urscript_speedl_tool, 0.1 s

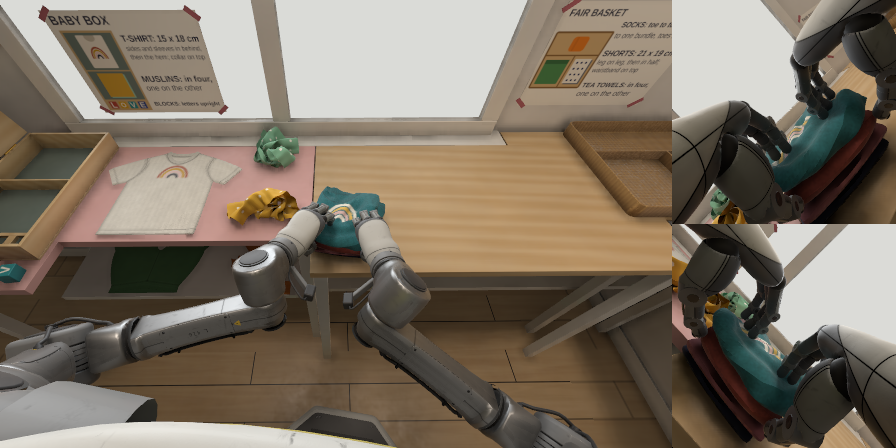R 70 573 401, 4 85 52, -25 -49 83, 51, tips 13 17 134, 25 84 135, 6 85 135, -12 85 131. L -38 572 421, 16 85 51, -43 52 -74, 51, tips 13 -17 134, 25 -84 135, 7 -85 135, -12 -85 131. Base. Head 9 52. Camera 1495, 0 79 62, 100 0 0

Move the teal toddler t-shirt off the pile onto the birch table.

speedl(in_tool([0.002, 0.002, 0.005, 0.00, 0.00, 0.00]), a=5) # right
rq_move(128) # right
set_thumb([0.000, 0.000, 0.000]) # right
set_index([0.000, 0.000, 0.000]) # right
set_middle([0.000, 0.000, 0.000]) # right
set_ring([0.000, 0.000, 0.000]) # right
speedl(in_tool([-0.004, 0.006, 0.005, 0.00, 0.00, 0.00]), a=5) # left
rq_move(129) # left
set_thumb([0.000, 0.000, 0.000]) # left
set_index([0.000, 0.000, 0.000]) # left
set_middle([0.000, 0.000, 0.000]) # left
set_ring([0.000, 0.000, 0.000]) # left
set_base([0.000, 0.000, 0.00])
set_head([0.00, 0.00])
